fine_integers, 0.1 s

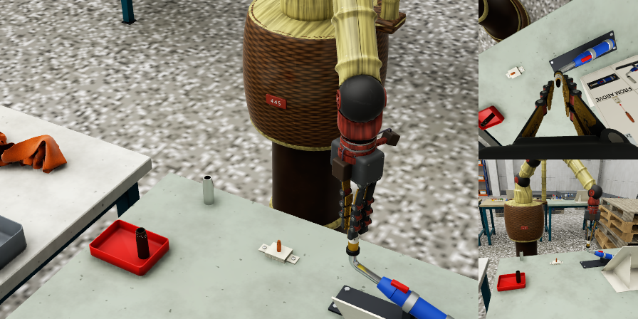R 607 428 221, 0 0 -100, 34 94 0, 19. Base. Camera 1686 933 1209, -67 -47 -58, -56 83 -3
60714,42846,22117,-5346,-30950,46,1905,0,0,0

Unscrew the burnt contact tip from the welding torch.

60547,42558,22108,-13811,-28253,-44,1909,6,4,0
